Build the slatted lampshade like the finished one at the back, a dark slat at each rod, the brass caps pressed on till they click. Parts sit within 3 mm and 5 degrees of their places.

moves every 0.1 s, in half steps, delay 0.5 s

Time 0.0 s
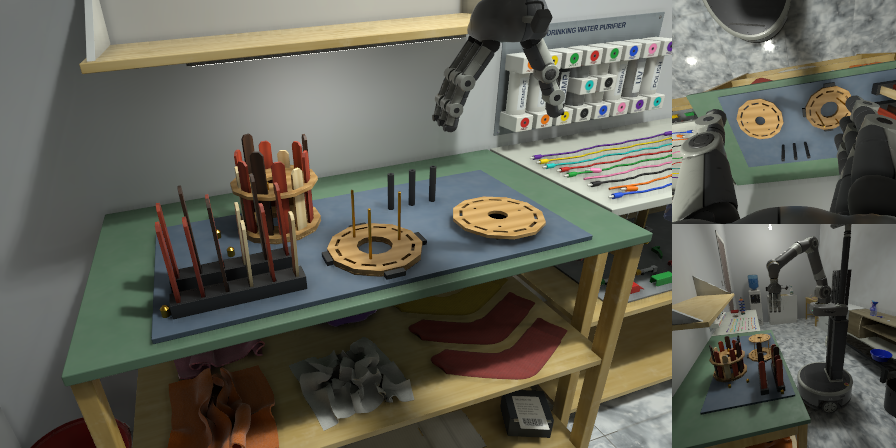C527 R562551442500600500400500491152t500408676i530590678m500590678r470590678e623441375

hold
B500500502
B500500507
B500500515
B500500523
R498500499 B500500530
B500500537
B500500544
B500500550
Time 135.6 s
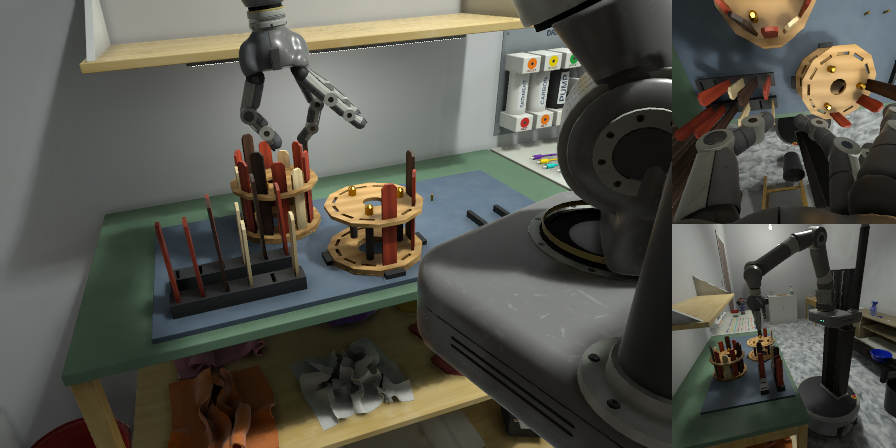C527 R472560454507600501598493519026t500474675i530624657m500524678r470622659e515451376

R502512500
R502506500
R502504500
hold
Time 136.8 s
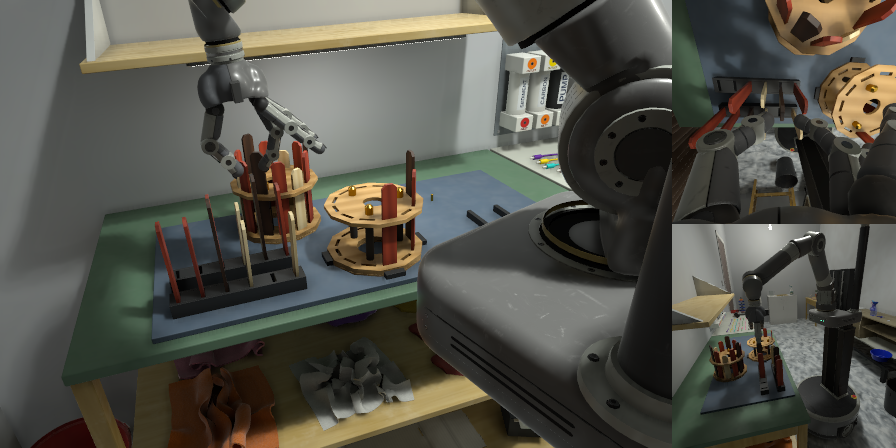C527 R457571452507600503595493530026t500474675i530624657m500524678r470622659e505458379

R500510500t500504500m500495500
Rt500504500m500495500
R500502500m500495500
R500498500t500504501m500495500
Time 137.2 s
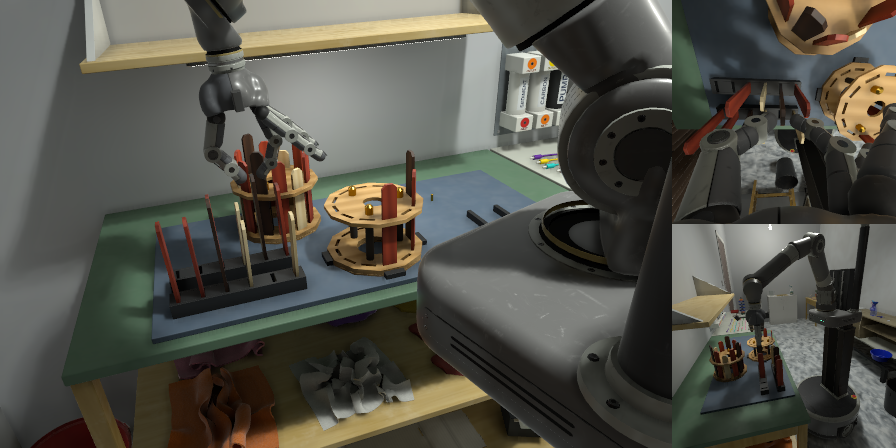C527 R457575452507600502595493530015t500479675i530624657m500517678r470622659e504460379

R500486500t500499500m500499499
R500468500t500504498i500498502m500492496r500501499
R502442498500496502500t500509495i500493506m500485492r500497502
R503418494500490502500t500513494i500493506m500481490r500493506
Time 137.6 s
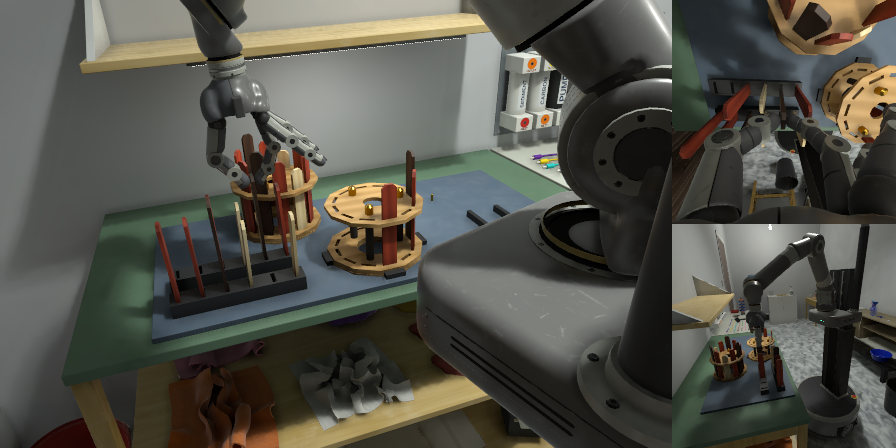C527 R456576452507600502595493530005t500483675i530624657m500512678r470622659e503460380

R510402487500480502500t500512495i500492506m500482491r500492506
R518398482498468504500i500492506m500482492r500494504
R533402480497460506500i500492506r500495504
R547408479498456504500i500492505r500493505
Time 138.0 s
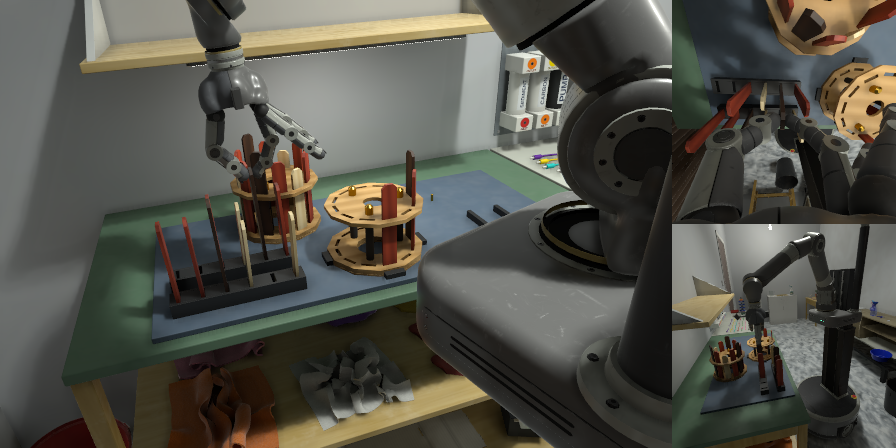C527 R456572452507600503595493530002t500484675i530624658m500510678r470622660e504459379

R565420479498454502500i500492505r500493505
R579436481498454502500i500492505r500497502
R592458487498454500500i500492505r500501499
R603480494498456496500i500492504
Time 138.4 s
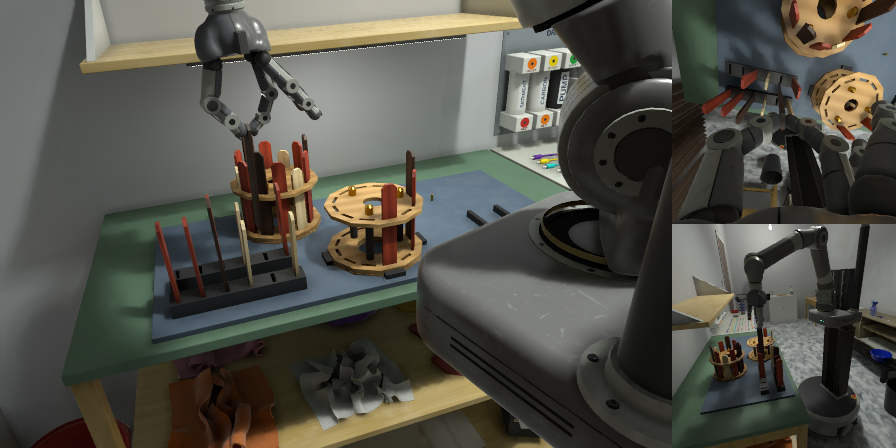C527 R459550449503600503588496548000t500485675i530614666m500509677r470611668e514451375

R605502498501458494500
R602518502503458494500
R594532503505462495500i500496501
R580544503504466496500
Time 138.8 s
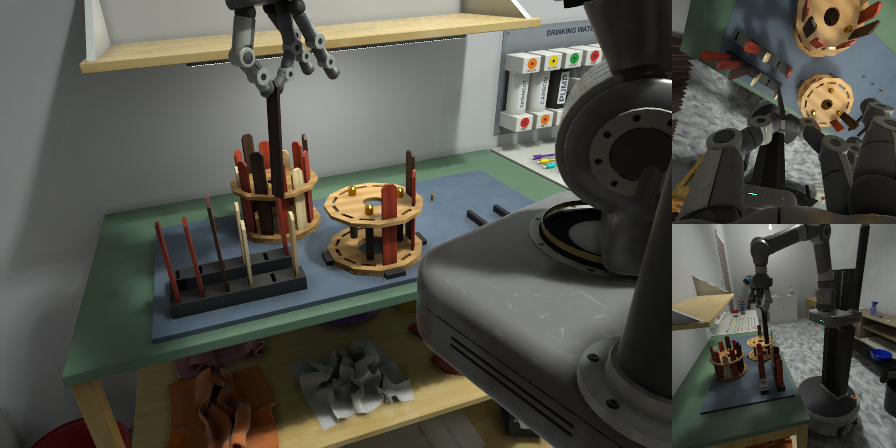C527 R475534445499600503565498576000t500485675i530604672m500509677r470605672e533441368

R552546504502478496500
R524540503502490498500
R506528501
R502516500
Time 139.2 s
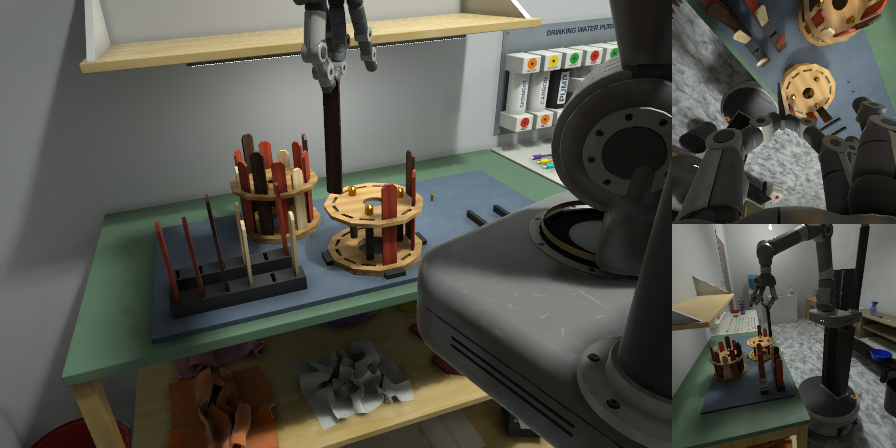C527 R498535445501600505537495593000t500485675i530597675m500509677r470604673e547437363

R500506500
R500504500
hold
R500502500
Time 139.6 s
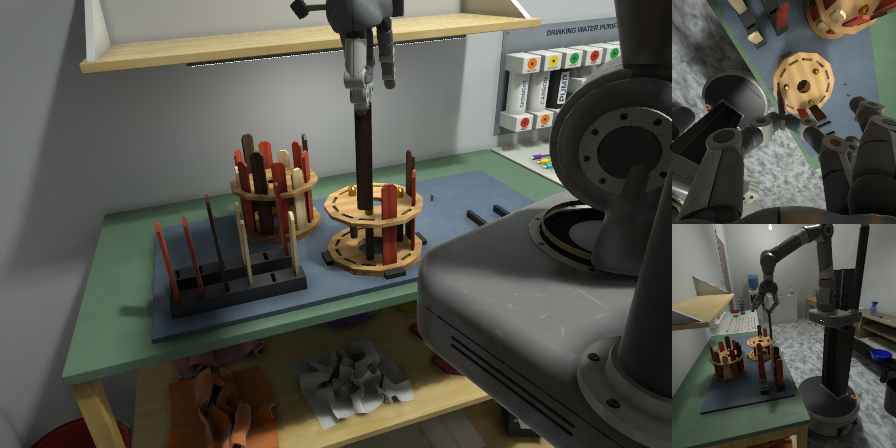C527 R507544445501600507522493597000t500485675i530594676m500509677r470603673e552436361

hold
hold
hold
R502504502500498500500
